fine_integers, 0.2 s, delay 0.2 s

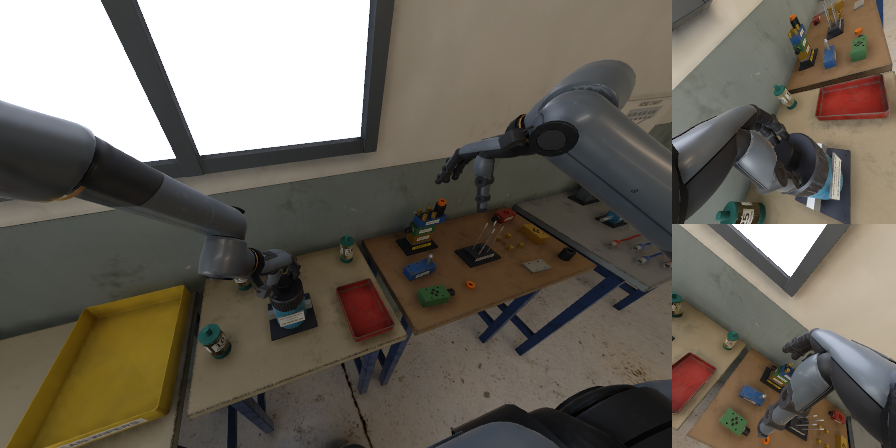R 450 -405 430, 0 0 -100, 100 0 0, 96, tips 17 -13 122, 29 106 123, 6 107 125, -18 107 121. L 513 4 179, 1 0 -100, -67 74 -1, 52, tips 17 -12 124, 27 -81 125, 6 -81 125, -16 -81 121. Base. Camera 132 -23 686, 73 -23 -64, -29 -96 0
45027,-40464,42972,22195,22230,-31,9600,1684,-1269,12194,2906,10595,12350,560,10699,12462,-1797,10678,12109,51265,415,17904,-11205,29263,-111,5223,1695,-1232,12361,2663,-8081,12493,560,-8130,12469,-1566,-8131,12121,0,0,0

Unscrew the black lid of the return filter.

44980,-40639,42971,22205,22232,3,9600,1682,-1267,12195,2905,10594,12350,560,10697,12462,-1797,10676,12109,51332,264,18020,-4285,31092,-50,5237,1683,-1215,12346,2671,-8062,12492,560,-8155,12469,-1559,-8149,12123,2,0,-1
